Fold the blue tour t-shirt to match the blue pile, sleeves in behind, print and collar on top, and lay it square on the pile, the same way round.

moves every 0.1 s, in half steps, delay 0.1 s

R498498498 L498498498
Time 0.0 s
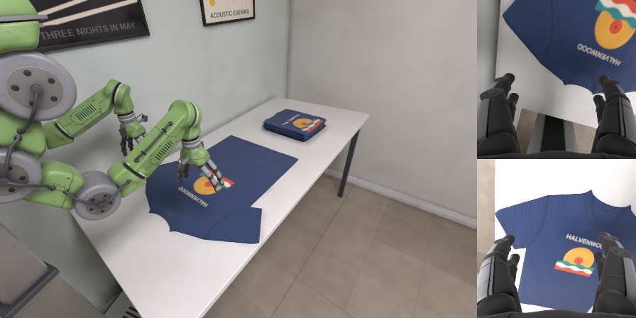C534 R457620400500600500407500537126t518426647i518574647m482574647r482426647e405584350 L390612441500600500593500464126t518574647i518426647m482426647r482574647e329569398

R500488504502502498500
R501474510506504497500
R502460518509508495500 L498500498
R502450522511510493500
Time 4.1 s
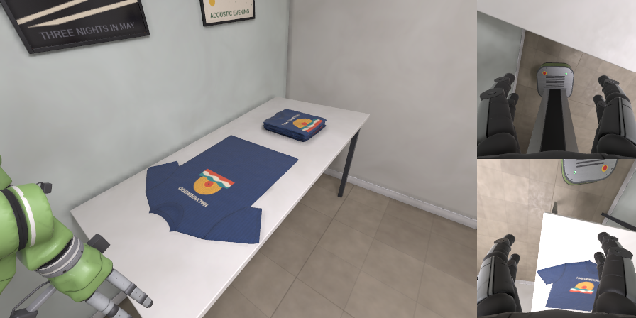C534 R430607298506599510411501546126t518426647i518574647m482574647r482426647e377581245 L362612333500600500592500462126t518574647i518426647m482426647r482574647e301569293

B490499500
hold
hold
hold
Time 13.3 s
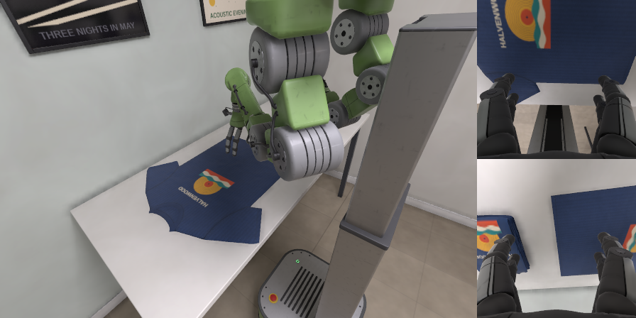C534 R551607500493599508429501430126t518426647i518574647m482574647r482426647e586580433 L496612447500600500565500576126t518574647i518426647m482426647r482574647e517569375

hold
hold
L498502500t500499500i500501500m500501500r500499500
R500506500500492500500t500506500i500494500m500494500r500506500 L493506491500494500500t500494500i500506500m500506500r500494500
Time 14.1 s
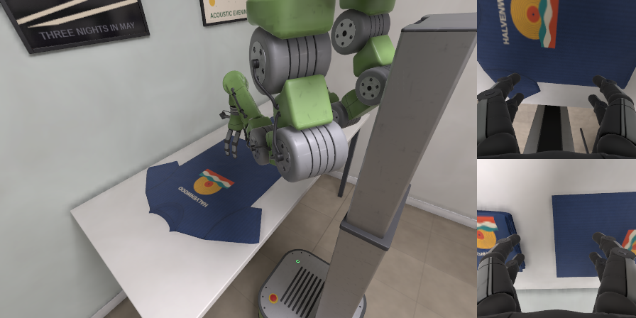C534 R550611500493600507437501422109t518438647i518562647m482562647r482438647e586581433 L493615444500600500557500582107t518562647i518439647m482439647r482561647e517572372

R496524500502474498500t500505500i500489500m500489500r500511500 L474522467500476500500t500495500i500511500m500511500r500489500
R496526500500472498500t500505500i500488500m500488500r500512500 L470524465500474502500t500495500i500511500m500511500r500489500
R494528501500472500500t500507500i500489500m500489500r500511500 L468526465500472502500t500493500i500511500m500511500r500489500
R494530501500470500500t500508500i500489500m500489500r500511500 L468528463500470500500t500492500i500511500m500511500r500489500
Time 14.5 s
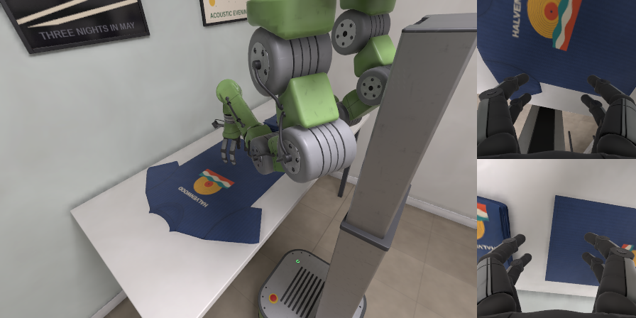C534 R549616501493600505454502411087t518445647i518548647m482548647r482452647e586582433 L486620437500600500540500591087t518555647i518451647m482451647r482549647e517575367

R494530501502468498500t500509500i500488500m500488500r500512500 L465528460500470500500t500491500i500512500m500512500r500488500
R494532501502466498500t500509500i500489500m500489500r500511500 L465530456500468500500t500491500i500511500m500511500r500489500
R494534499500464498500t500509500i500495500m500495500r500505500 L463530456498466500500t500491500i500505500m500505500r500495500
R494534501500464498500t500508500i500496500m500496500r500504500 L463532456498466500500t500492500i500504500m500504500r500496500
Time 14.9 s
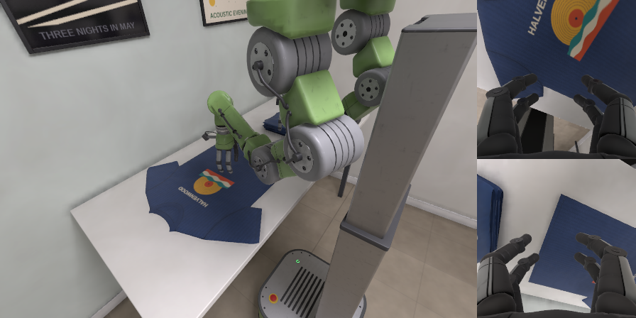C534 R547625501494600503480502402062t518458647i518535647m482535647r482465647e585585434 L478628427501600500514500599061t518542647i518465647m482465647r482535647e518579363

R494534501502464498500t500506500i500499500m500499500r500501500 L461532456500466502500i500501500m500501500r500499500
R494536501502464498500t500508499i500484497m500484497r500516497 L461532454500466502500t500492499i500516497m500516497r500484497
R494536501502464498500t500502500i500499500m500499500r500501500 L461532454500464502500t500498500i500501500m500501500r500499500
R494536501500464498500t500504499i500496499m500496499r500504499 L461532454498464502500t500496499i500503499m500503499r500497499
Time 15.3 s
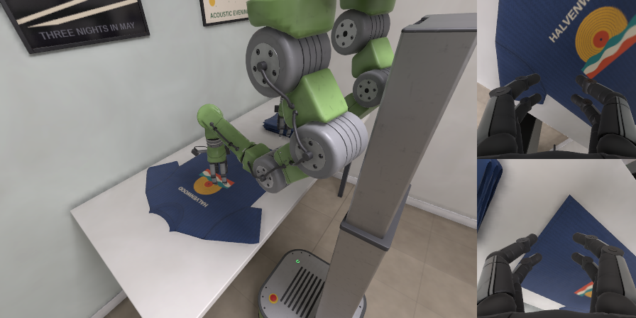C534 R546632502495600502504503400046t518465646i518527646m482527646r482473646e585586434 L470634419501600500492500600046t518535647i518473646m482473646r482527646e519583360

R494534501500464498500t500501500i500507501m500507501r500493501 L463532454498466500500t500499500i500493501m500493501r500507501
R494534501502464498500 L463532456500466500500
R494534501502464498500 L463530456500466502500
R494534501500466498500 L465530458500468502500
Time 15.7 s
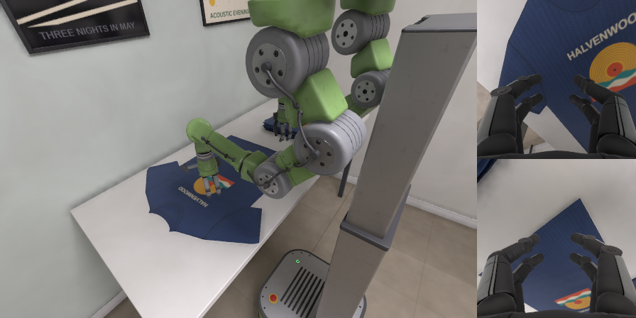C534 R544640502496600501531502405049t518467646i518532646m482532646r482468646e584588435 L461641409501600500466500594049t518533646i518468647m482468647r482532647e520586360

R494532501500468498500 L465528460500470500500
R496530498502468498500 L466526462498470500500
R496528500502470498500 L468526463498472502500
R496526500500472498500 L472524465500474502500
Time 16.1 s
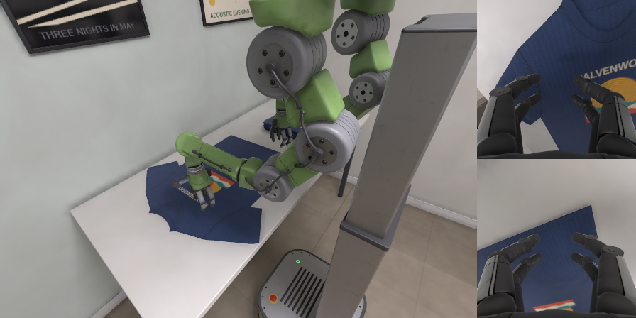C534 R543647503498600500554501416050t518467646i518533647m482533647r482467647e584589437 L453648401501600500445501584050t518533646i518467647m482467647r482533647e518588360

R496524500500474498500 L474522467500474502500
R496522500500476500500 L476520468500476502500
R498522498500478500500 L479518472498480500500
R498518500502480498500 L479516476498482500500
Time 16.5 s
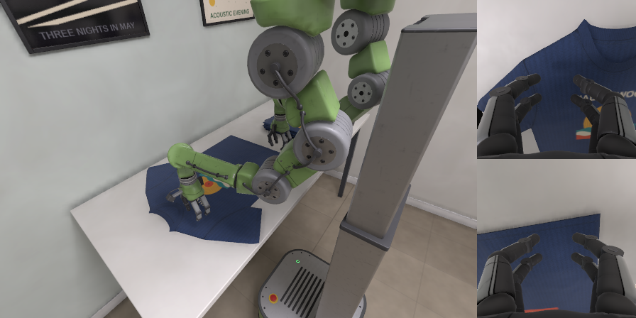C534 R542652503499600499569500428050t518467646i518533647m482533647r482467647e583590438 L447653394500600500431500572050t518533646i518467647m482467647r482533647e516589361

R498514500502484498500 L484514480500484500500
R498508498500492500500 L490508487
R500502498
L502498498500500502500
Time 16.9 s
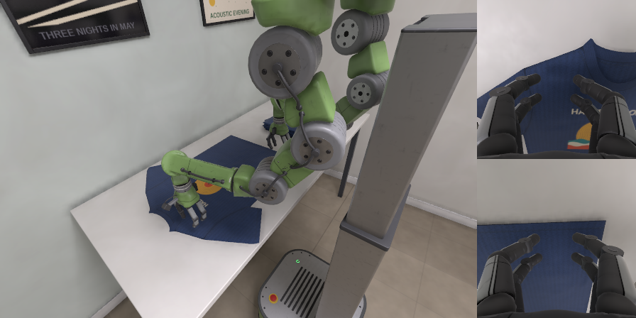C534 R541655503500600500576500435050t518467646i518533647m482533647r482467647e582590438 L444655391501600500425501566050t518533646i518467647m482467647r482533647e515590361

L502498500
hold
hold
hold
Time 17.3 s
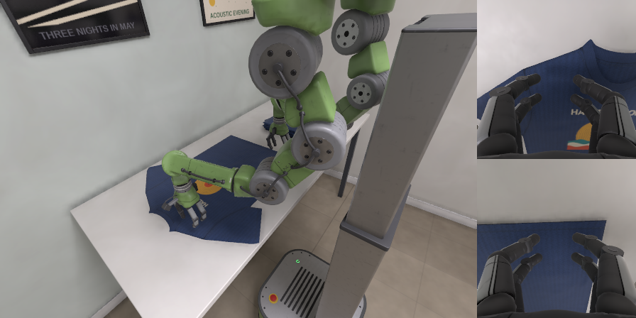C534 R541655503500600500575500434050t518467646i518533647m482533647r482467647e582590438 L444655391500600500425500566050t518533646i518467647m482467647r482533647e515590361

L502498498
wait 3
R502506500 L502506498
R502514500 L502512498
R502518500 L500518498
